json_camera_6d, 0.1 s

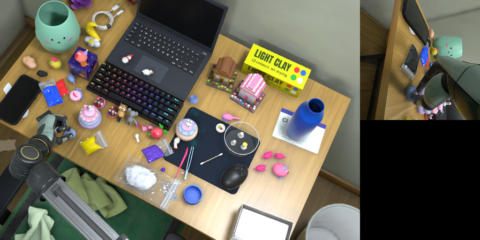R -334 34 1526, 56 7 82, -37 -87 33, 2, tips 15 34 124, 16 58 125, 6 44 74, -10 40 66. Camera 1470, 8 -38 -92
{"arm": {"position": [-0.334, 0.034, 1.526], "rotation": [-0.738, 0.490, 0.464, -0.369, -0.869, 0.330], "gripper": 0.002, "thumb": [0.015, 0.034, 0.124], "index": [0.016, 0.058, 0.125], "middle": [0.006, 0.044, 0.074], "ring": [-0.010, 0.040, 0.066]}}

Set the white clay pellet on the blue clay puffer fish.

{"arm": {"position": [-0.334, 0.034, 1.526], "rotation": [-0.738, 0.490, 0.464, -0.369, -0.869, 0.330], "gripper": 0.004, "thumb": [0.015, 0.033, 0.124], "index": [0.015, 0.060, 0.125], "middle": [0.006, 0.044, 0.074], "ring": [-0.010, 0.040, 0.066]}}
